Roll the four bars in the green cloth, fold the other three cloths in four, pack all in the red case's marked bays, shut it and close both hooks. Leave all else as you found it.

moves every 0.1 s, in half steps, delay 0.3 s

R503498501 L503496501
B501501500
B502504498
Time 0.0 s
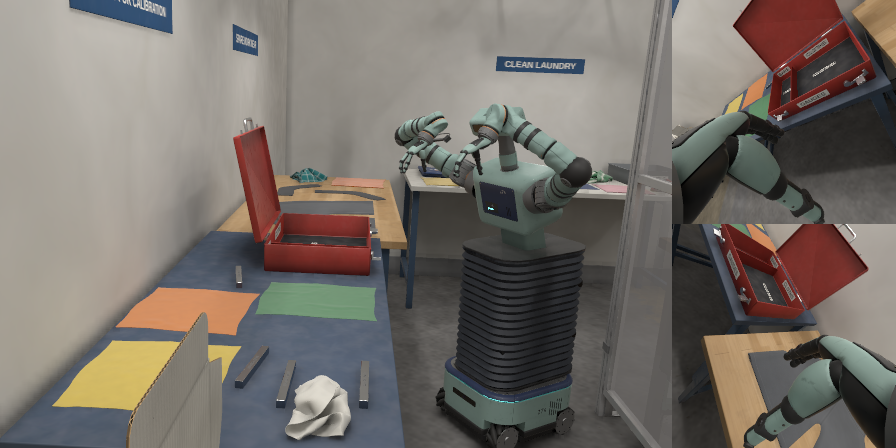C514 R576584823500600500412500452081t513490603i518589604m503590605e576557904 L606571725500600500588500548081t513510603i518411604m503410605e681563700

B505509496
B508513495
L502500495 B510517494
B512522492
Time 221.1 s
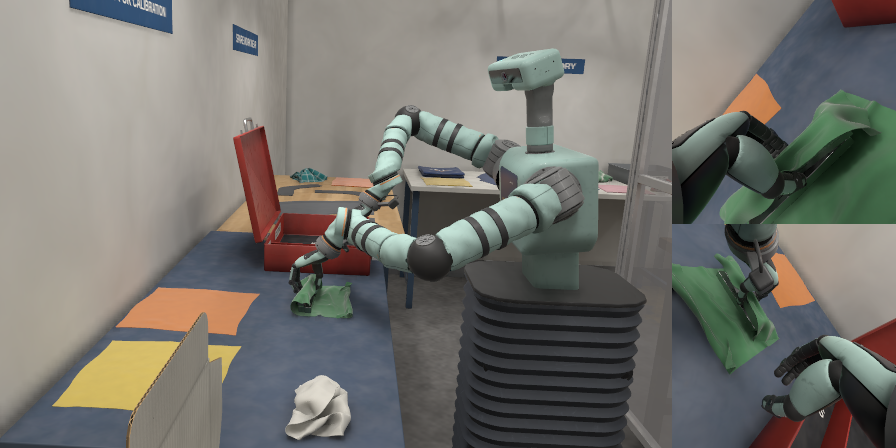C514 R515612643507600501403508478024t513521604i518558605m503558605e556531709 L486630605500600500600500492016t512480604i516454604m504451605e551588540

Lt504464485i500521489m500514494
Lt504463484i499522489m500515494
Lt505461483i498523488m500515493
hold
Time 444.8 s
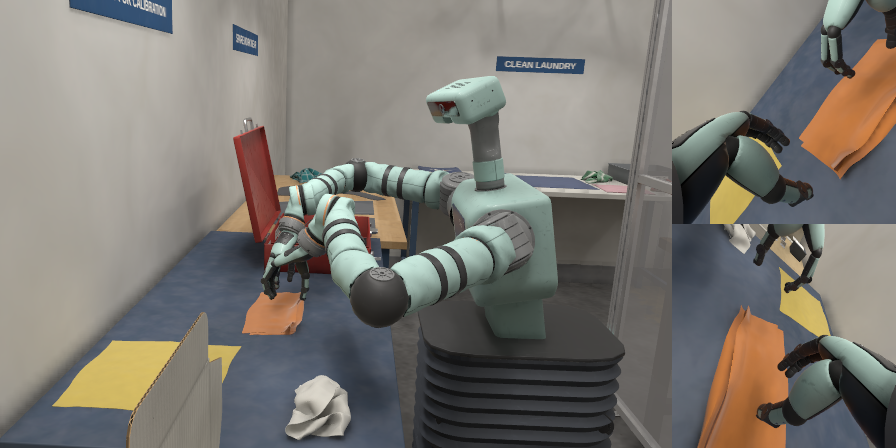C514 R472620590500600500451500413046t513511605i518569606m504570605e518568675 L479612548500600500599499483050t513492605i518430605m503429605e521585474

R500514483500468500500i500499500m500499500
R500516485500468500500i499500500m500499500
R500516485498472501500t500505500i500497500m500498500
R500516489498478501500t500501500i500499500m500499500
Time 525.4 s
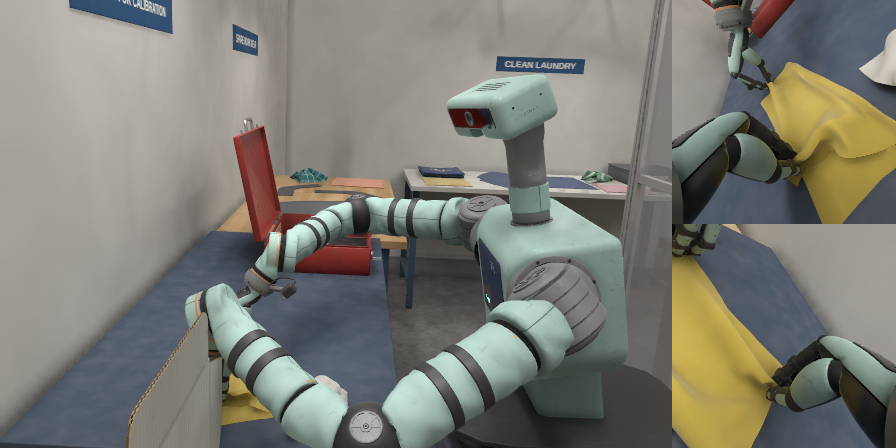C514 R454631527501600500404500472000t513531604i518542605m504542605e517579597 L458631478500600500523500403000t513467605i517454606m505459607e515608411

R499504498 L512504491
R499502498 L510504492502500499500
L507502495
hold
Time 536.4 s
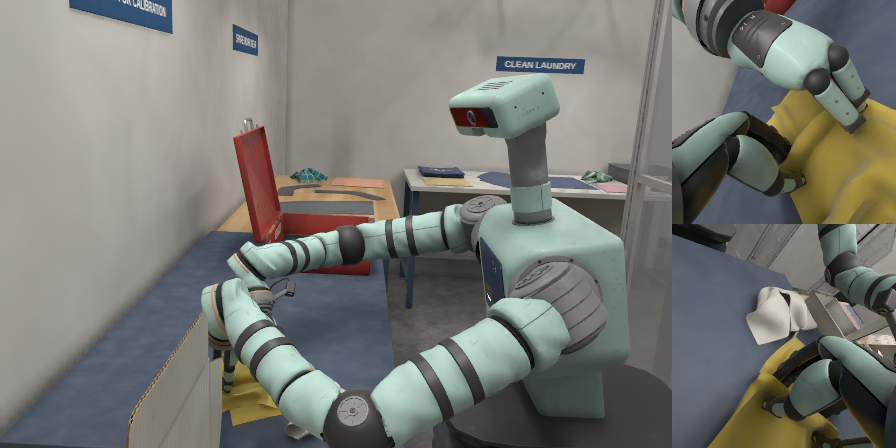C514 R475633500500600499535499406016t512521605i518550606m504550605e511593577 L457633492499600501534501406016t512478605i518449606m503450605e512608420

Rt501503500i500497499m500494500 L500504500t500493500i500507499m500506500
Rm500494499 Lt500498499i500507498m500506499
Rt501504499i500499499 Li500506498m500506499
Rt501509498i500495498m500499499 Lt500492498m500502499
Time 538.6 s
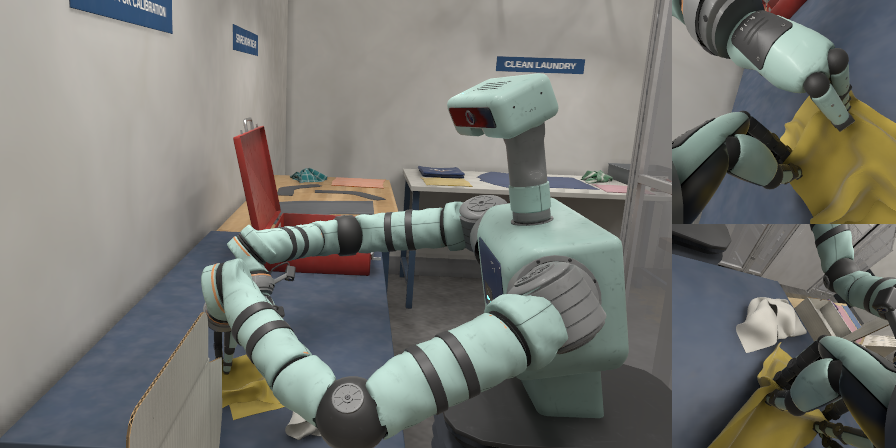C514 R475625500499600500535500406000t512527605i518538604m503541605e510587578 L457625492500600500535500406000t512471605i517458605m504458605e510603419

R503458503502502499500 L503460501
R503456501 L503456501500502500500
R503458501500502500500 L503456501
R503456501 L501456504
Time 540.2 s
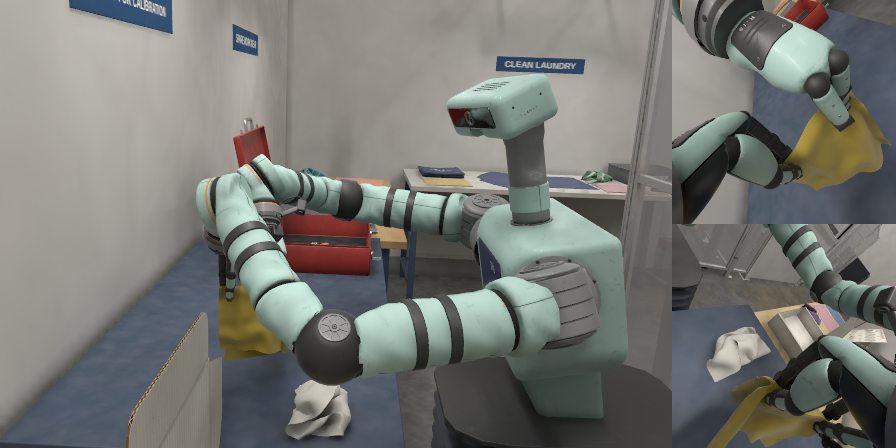C514 R477592500500600500524501403000t512527605i518538604m503541605e509567580 L458592495500600500524500403000t512471605i517458605m504458605e503582423

R519468499500516500500 L519468510500516500500
R519472499500516500500 L516472509500516500500
R519474499500516500500 L516472509500516500500
R517476500500512500500 L514476507500514500500
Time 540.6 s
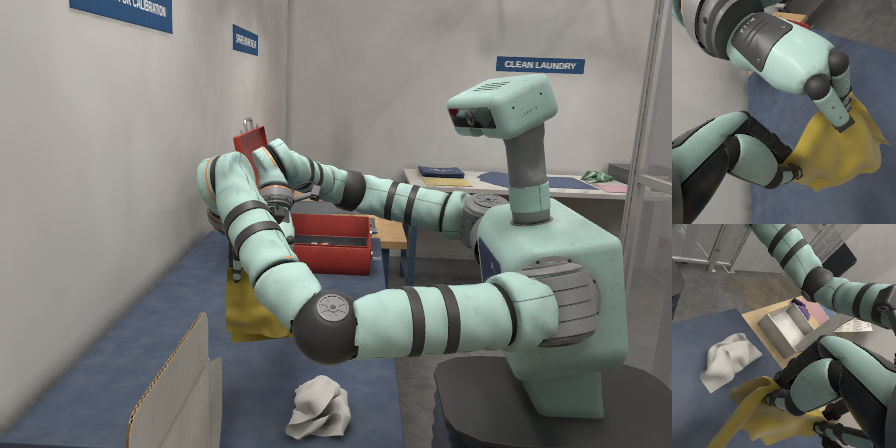C514 R481585500500600500512500401000t512527605i518538604m503541605e511562583 L462585497500600500512500401000t512471605i517458605m504459605e502577425

R513478501500510500500 L511478506500510500500
R508482499500506500500 L509484505500506500500
hold
L504496499
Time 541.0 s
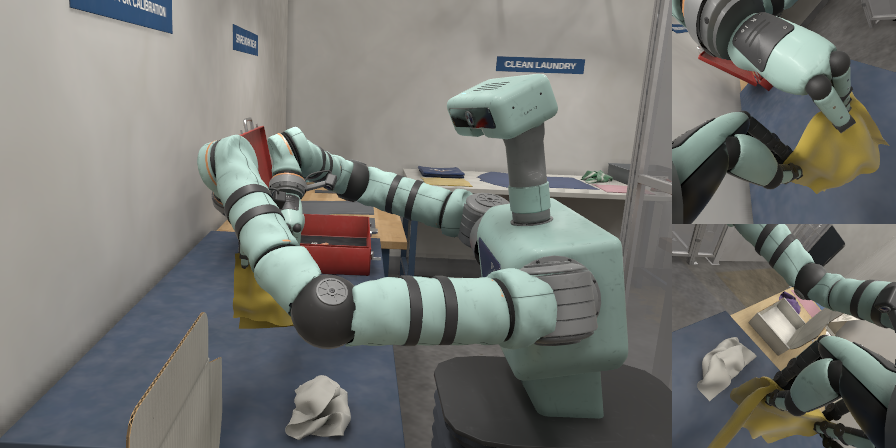C514 R484580500500600500500500400000t511527605i518538604m503541605e512557585 L465579499500600500500500400000t513471605i517458605m504459605e502573428

hold
hold
R504498500
R504498500500502500500
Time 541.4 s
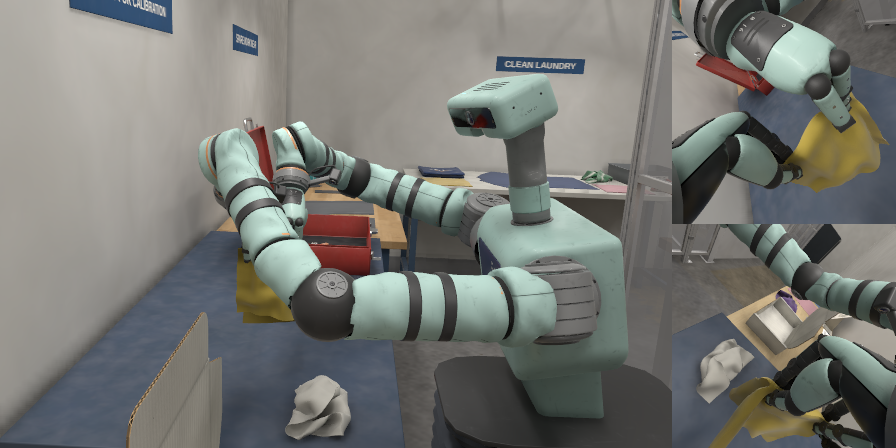C514 R485578500500600500498500400000t511527605i518538604m503541605e513555585 L466577500500600500498500400000t513471605i517458605m504459605e502572429

hold
hold
hold
hold
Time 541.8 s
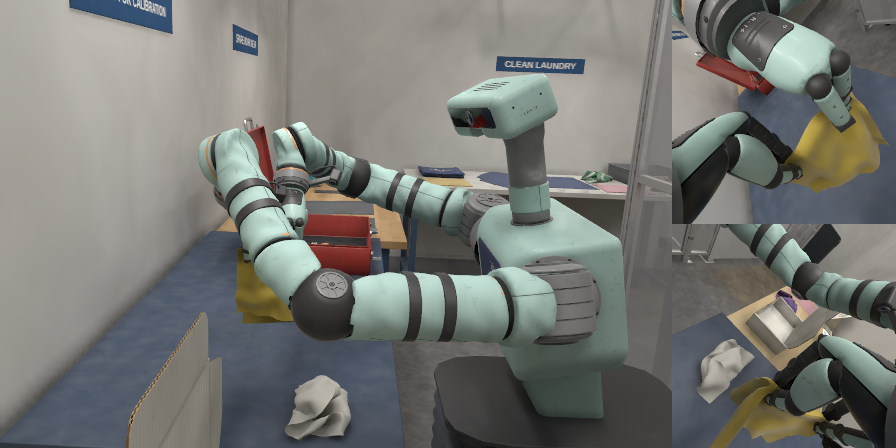C514 R485578500500600500497500400000t511527605i518538604m503541605e513555586 L466577499500600500498500400000t513471605i517458605m504459605e502572429

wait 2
B500499500
B499495500
B499490500
B498485500
R503496507 B497479499
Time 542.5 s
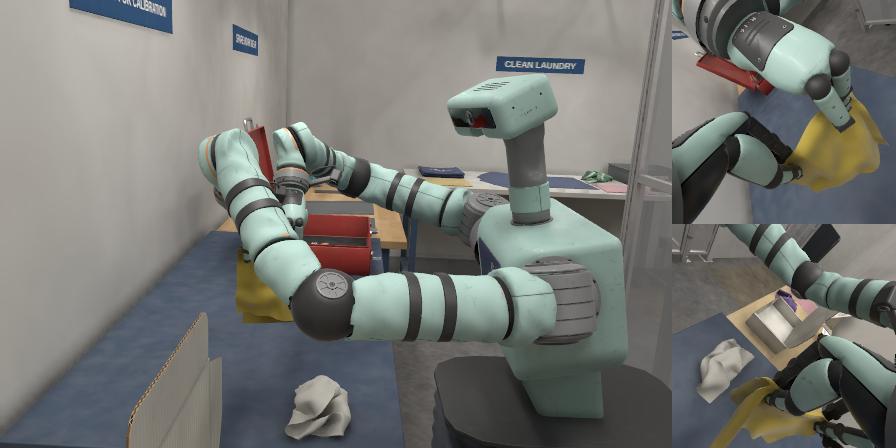C514 R485578500500600500497500400000t511527605i518538604m503541605e513555586 L466578500500600500498500400000t513471605i517458605m504459605e502572429

B497474499
B497469500
B496464500
B495460499
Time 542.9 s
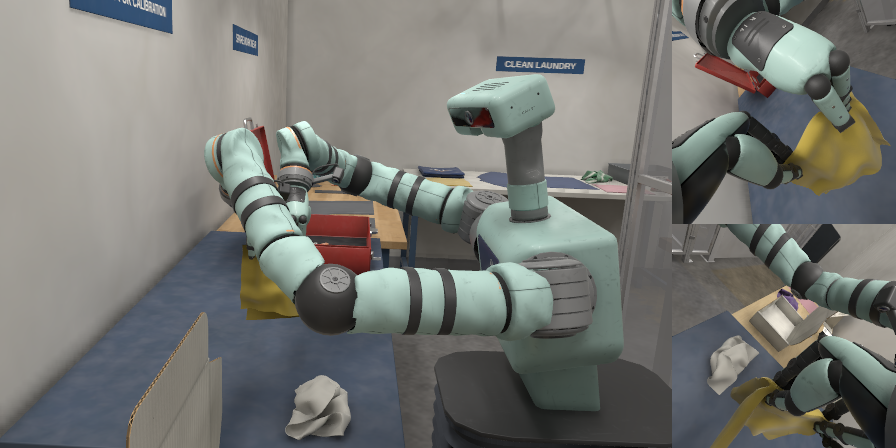C514 R486578506500600501497501400000t511527605i518538604m503541605e514555592 L467578506500600500498500400000t513471605i517458605m504459605e503572435

B494455499
B493451499
B493447499
B493443498
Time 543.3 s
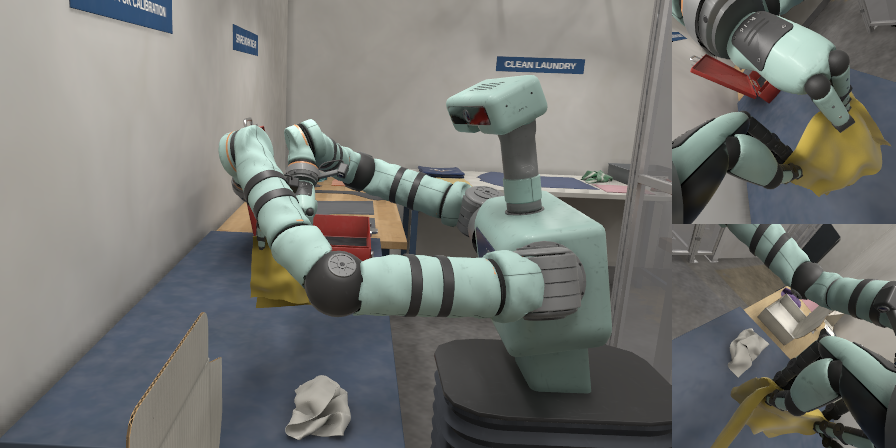C514 R489578524500600501497501400000t511527605i518538604m503541605e517555608 L469578524500600500497500400000t513471605i517458605m504459605e505572451

B493440498
B492438499
B492435499
B492433499
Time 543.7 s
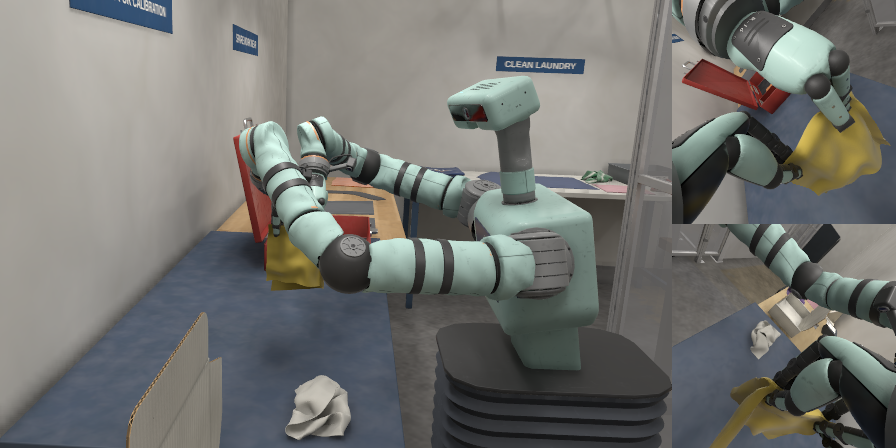C514 R494578548500600500496500400000t511527605i518538604m503541605e521555631 L474577548500600500497500400000t513471605i517458605m504459605e509572474

B491431499
B491429498
B491428498
B491427499
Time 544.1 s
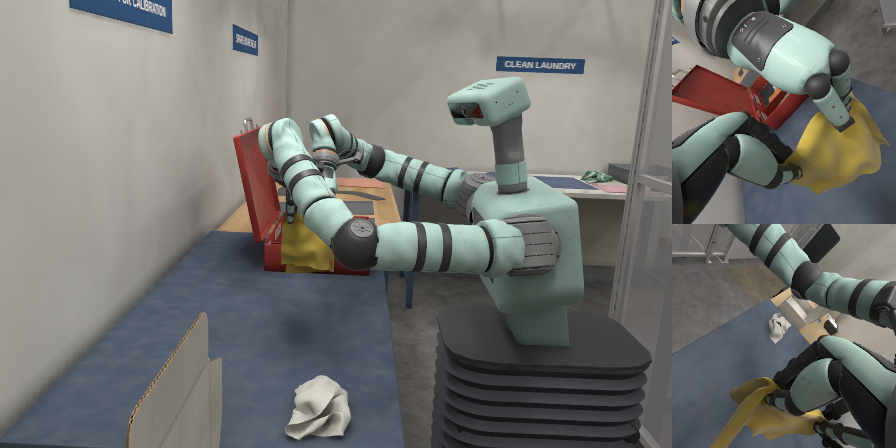C514 R499578577500600500496500400000t511527605i518538604m503541605e526555660 L479577577500600500497500400000t513471605i517458605m504459605e514572503

B491427499
B491427498
B491427498
B491429499
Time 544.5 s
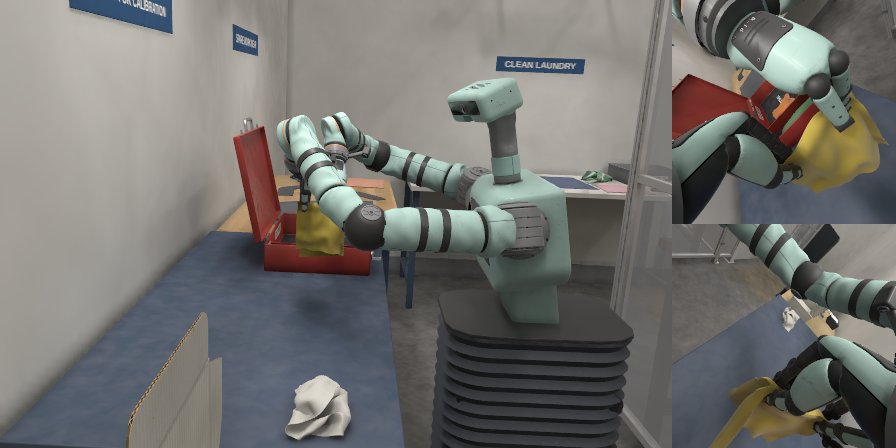C514 R504578610500600500495500400000t511527605i518538604m503541605e533555691 L485577610500600500496500400000t513471605i517458605m504459605e519572535

B491430499
B491431498
B491434498
B492436499
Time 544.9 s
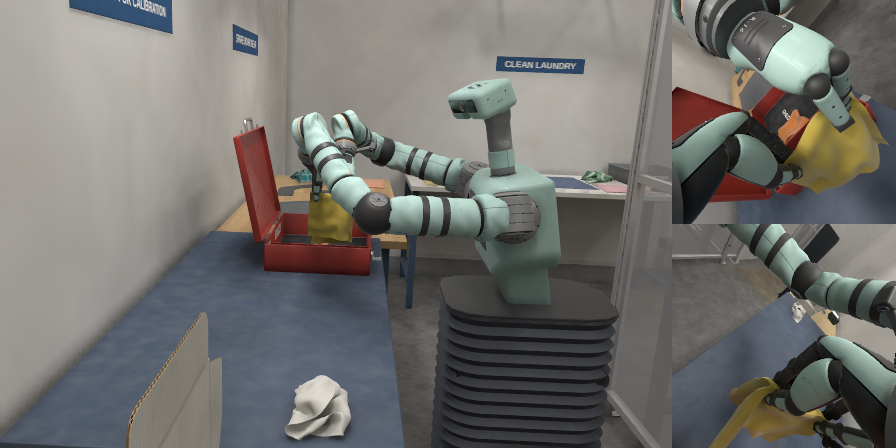C514 R510578642500600500495500400000t511527605i518538604m503541605e539555723 L491578642500600500496500400000t513471605i517458605m504459605e525572567

B493438499
B493442499
B493445499
B493449499
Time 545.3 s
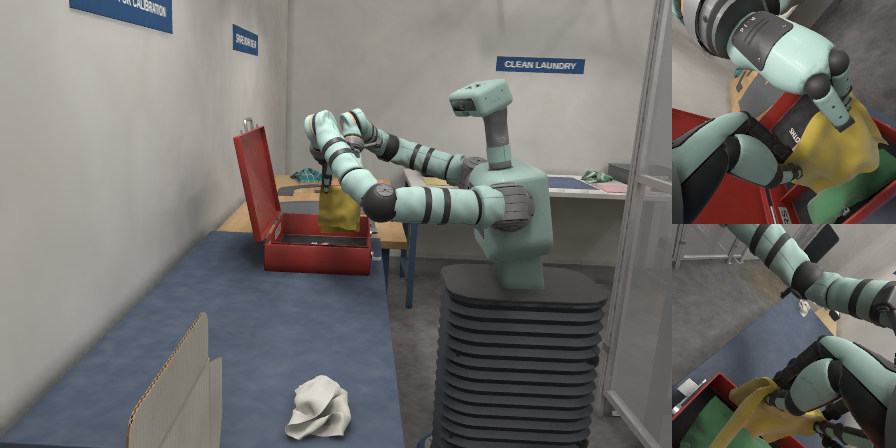C514 R516578672500600500495500400000t511527605i518538604m503541605e545555753 L496577672500600500495500400000t513471605i517458605m504459605e530572596

B494453499
B495457499
B495461499
B496466499
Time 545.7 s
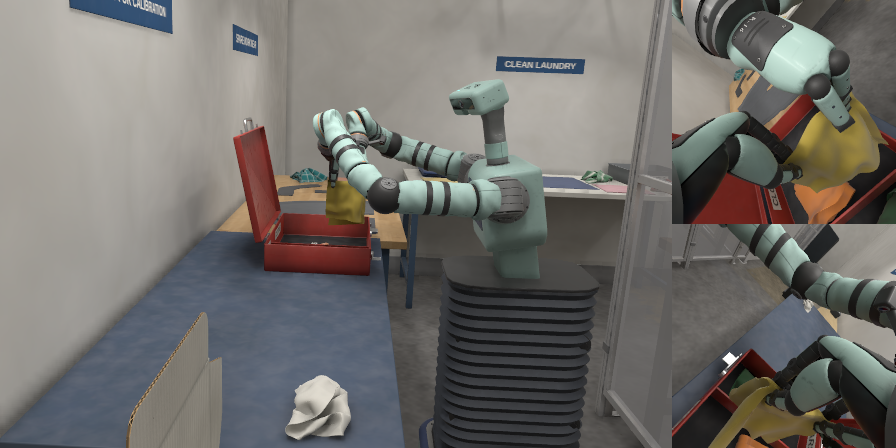C514 R521578696500600500494500400000t511527605i518538604m503541605e550555778 L501577696500600500495500400000t513471605i517458605m504459605e534572621

B497472500
B497477500
B497481499
B498486500
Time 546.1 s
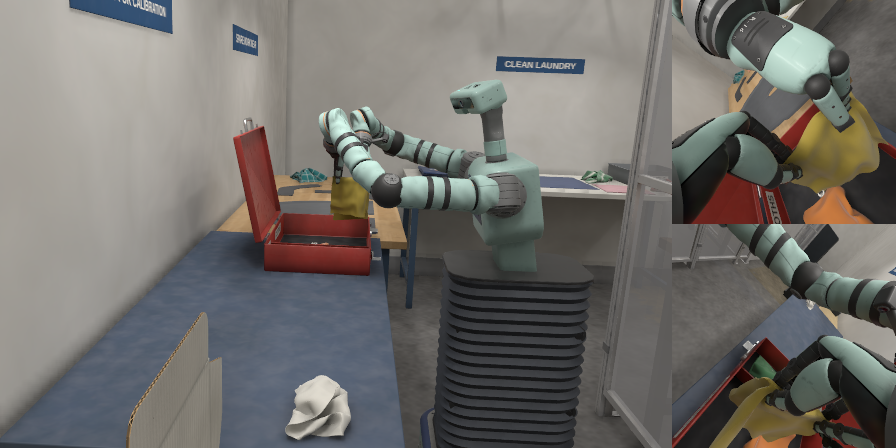C514 R524578712500600500494500400000t511527605i518538604m503541605e554555795 L504577713500600500495500400000t513471605i517458605m504459605e538572639

B499492500
hold
hold
hold
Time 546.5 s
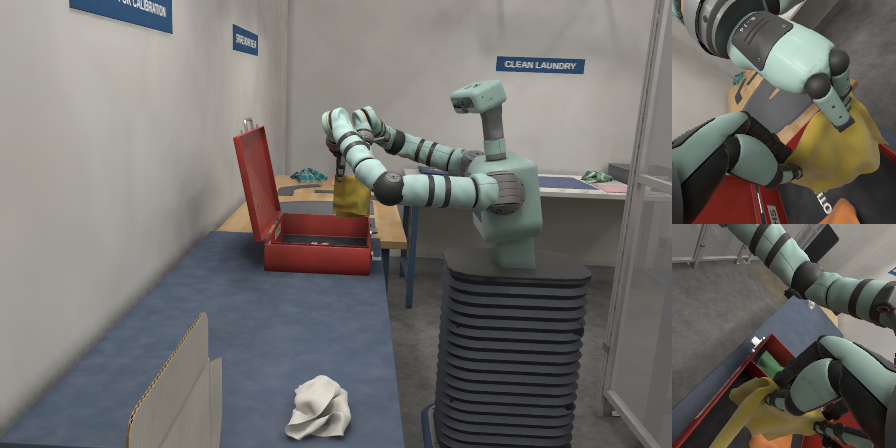C514 R525578719500600500494500400000t511527605i518538604m503541605e555555804 L506577719500600500495500400000t513471605i517458605m504459605e539572647

hold
hold
hold
hold
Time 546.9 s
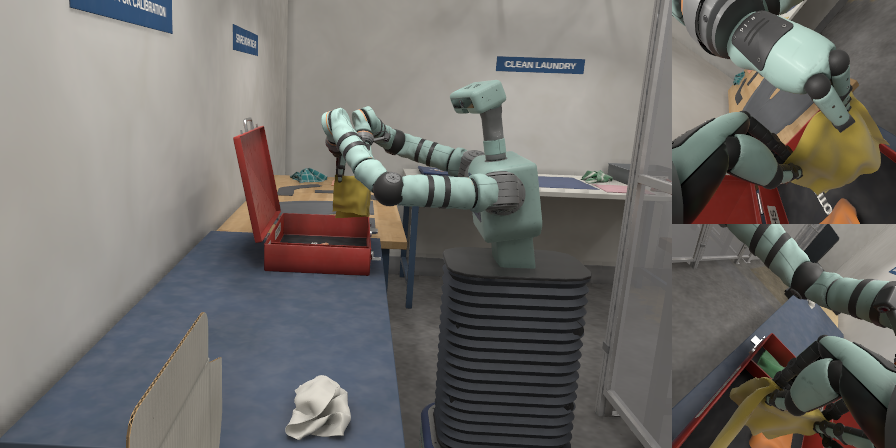C514 R525578719500600500494500400000t511527605i518538604m503541605e556555804 L505578719500600500495500400000t513471605i517458605m504459605e539572648

hold
hold
hold
hold
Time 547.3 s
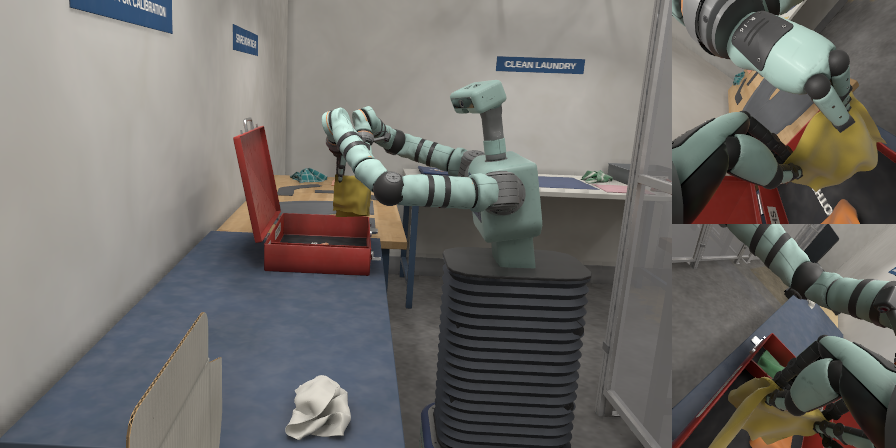C514 R525578719500600500494500400000t511527605i518538604m503541605e556555804 L506577720500600500495500400000t513471605i517458605m504459605e539572648

hold
hold
hold
hold
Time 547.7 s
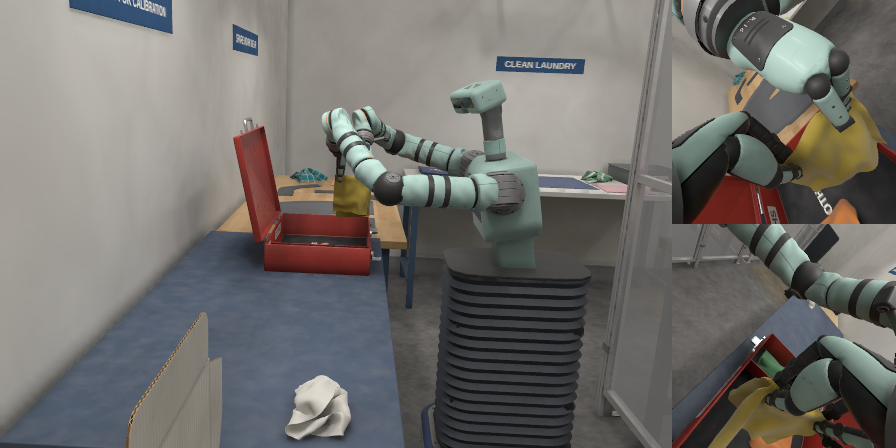C514 R525578719500600500494500400000t511527605i518538604m503541605e556555804 L506577720500600500495500400000t513471605i517458605m504459605e539572648

hold
hold
hold
hold
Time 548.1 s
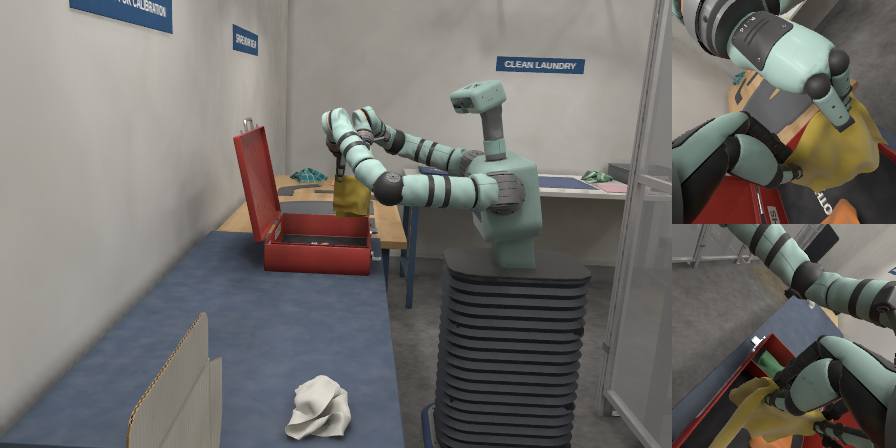C514 R525578719500600500494500400000t511527605i518538604m503541605e556555804 L506577720500600500495500400000t513471605i517458605m504459605e539572648

hold
hold
hold
R502504510 L502504510
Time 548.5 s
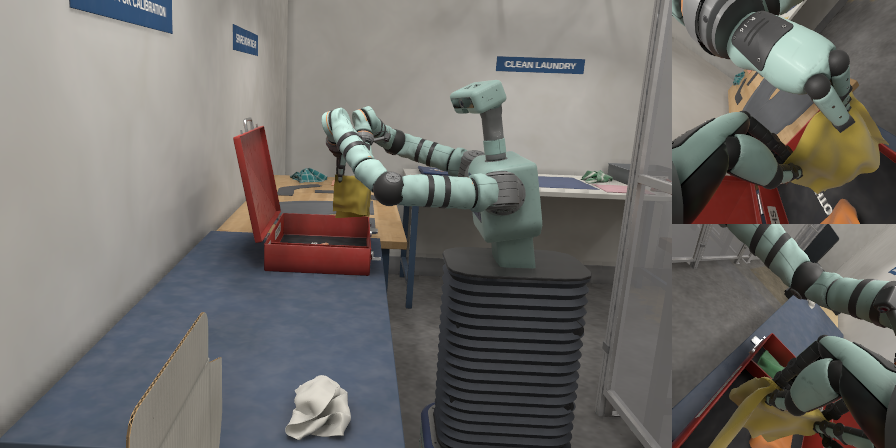C514 R525578719500600500494500400000t511527605i518538604m503541605e556555804 L506577720500600500495500400000t513471605i517458605m504459605e539572648

R498510522500498500500 L499510520
R496514532 L497514529500498500500
R495518536500498500500 L495518536
R496522538500498500500 L496522538501498502500
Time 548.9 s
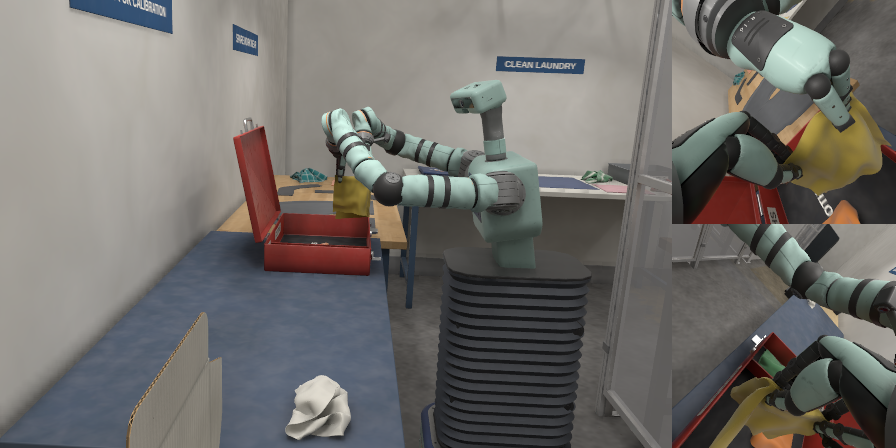C514 R525578720500600500494500400000t511527605i518538604m503541605e556556805 L505578720500600500495500400000t513471605i517458605m504459605e539572649

R496524538 L496524538
R495524536500498500500 L497524536500498500500
R495524530 L497526531
R496526523502498499500 L496526523501498502500
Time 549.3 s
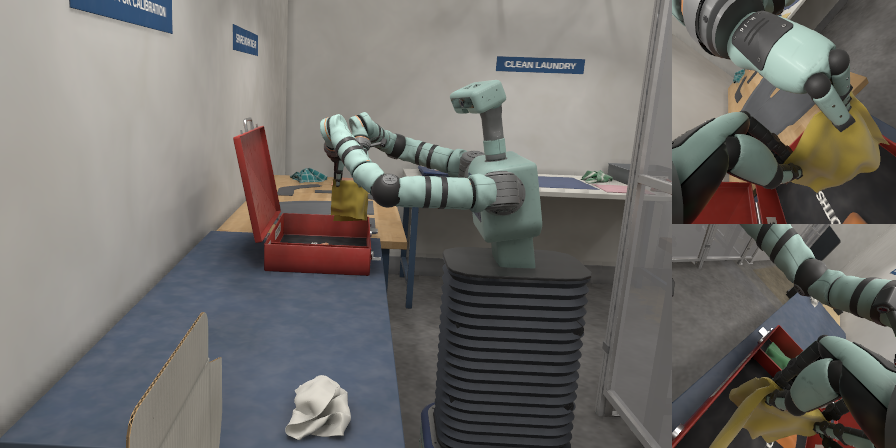C514 R523583729500600500496500400000t511527605i518538604m503541605e558560811 L504583729500600500496500400000t513471605i517458605m504459605e539574654

R499528513 L497526514
R500528504 L500528504
R500530500 L502532499
R502534499 L504532499
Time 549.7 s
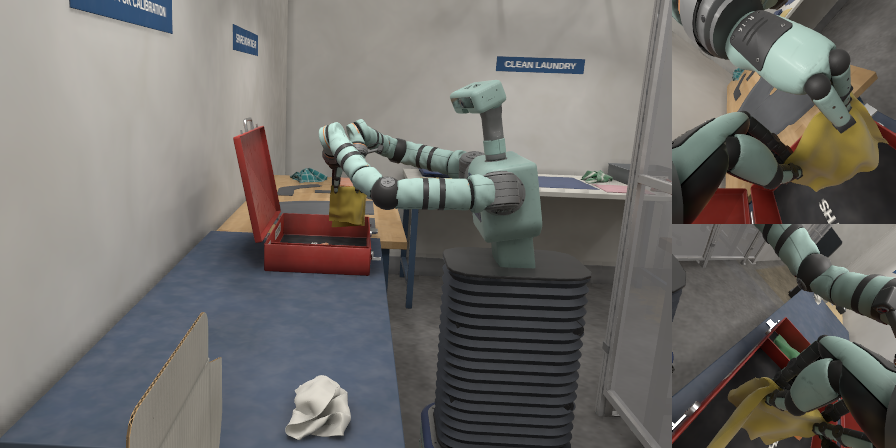C514 R522590735501600500497500400000t511527605i518538604m503541605e560564816 L502590735500600500497500400000t513471605i517458605m504459605e539577660

R504534499 L501534497
R502534499 L502534499
R501532497 L503534497
R503530490 L503530490
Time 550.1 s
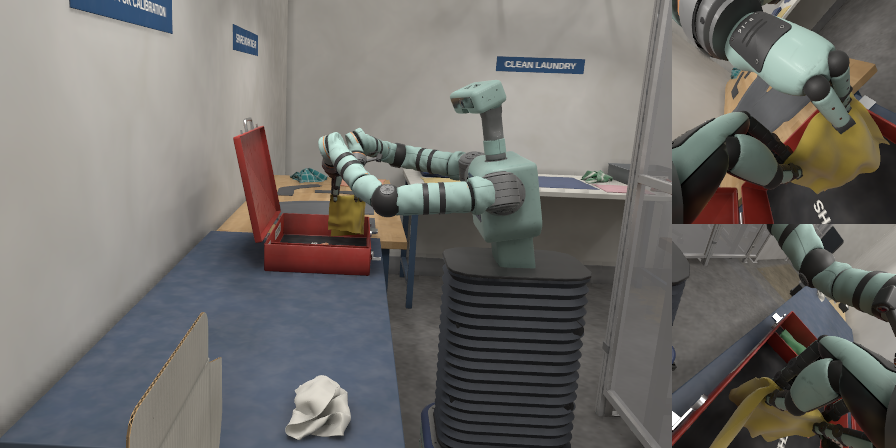C514 R522598736501600500497500400000t511527605i518538604m503541605e560569817 L502597736500600500497500400000t513471605i517458605m504459605e539582660

R503528481 L501528482
R501526470 L503526469
R501526461 L501526459
R502528456 L501528454
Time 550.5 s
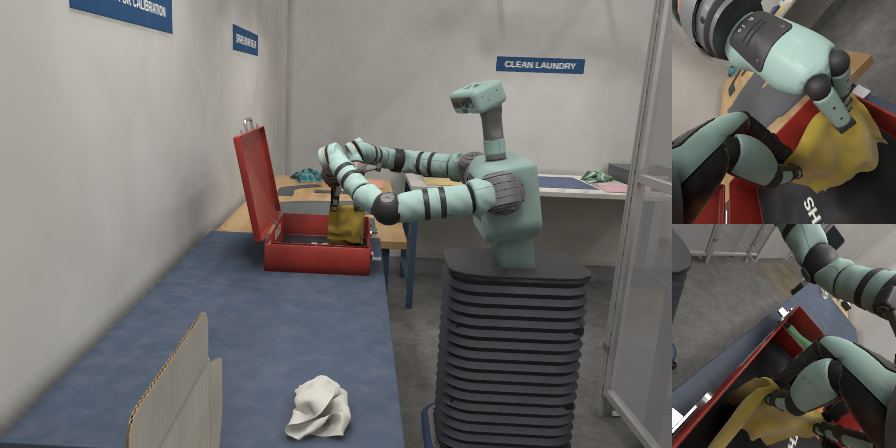C514 R522605734501600500497500400000t511527605i518538604m503541605e560573817 L502605735500600500497500400000t513471605i517458605m504459605e540588658

R502528456499500503500 L501528454
R502528456 L502528456
R502532456 L503530458
R501534454500500500500 L499532455
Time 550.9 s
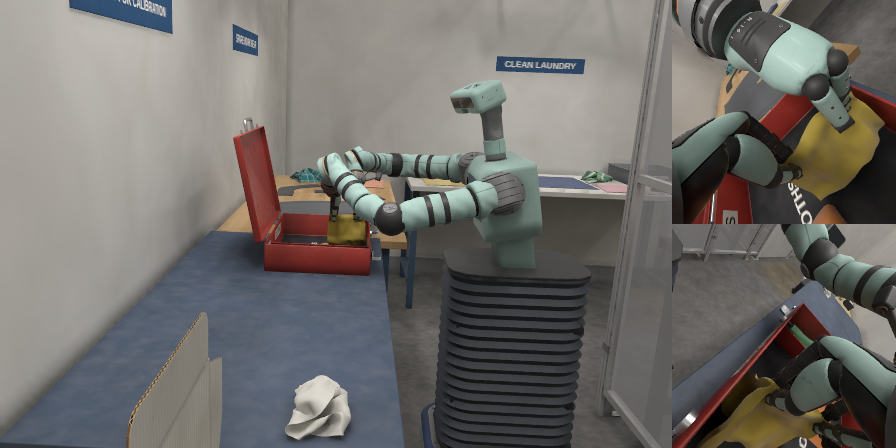C514 R521612726501600500497500400000t511527605i518538604m503541605e557577812 L502612726500600500497500400000t513471605i517458605m504459605e542593651

R502532456 L499532455
R501528461 L501530461
R501524465 L504526466
R502518473 L501520471
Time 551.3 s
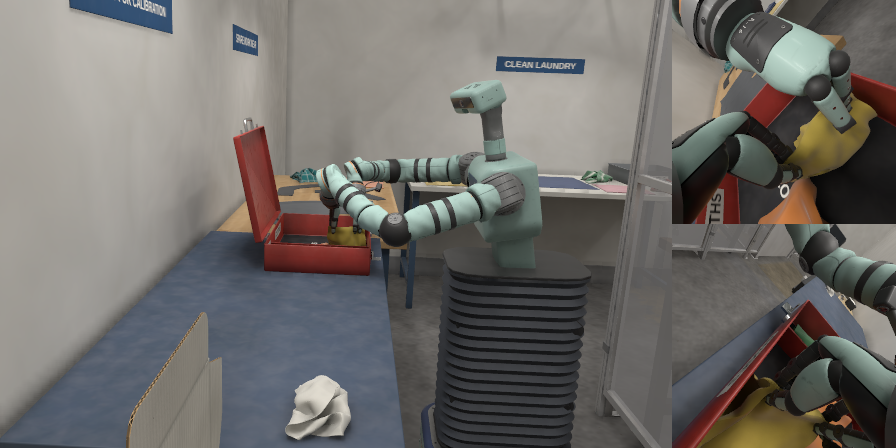C514 R521620716501600500497500400000t511527605i518538604m503541605e554582804 L501619716500600500497500400000t513471605i517458605m504459605e544598643

R503514480 L502514478
R501512482 L501512482
R502512484 L502510484e506512500
R503510486 L503508486e506512500
